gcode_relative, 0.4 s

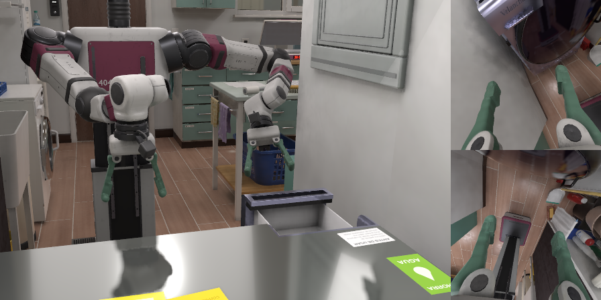R 547 -18 1004, 0 0 -100, 0 -100 0, 100. L 362 351 973, 77 -10 -63, -24 -96 -14, 100. Camera 1504 -97 1362, -93 27 -27, 27 96 1

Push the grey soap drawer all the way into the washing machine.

T1 G91 G1 X-0.5 Y-0.4 Z-5.4
T2 G91 G1 X0.1 Y0.5 Z-5.2
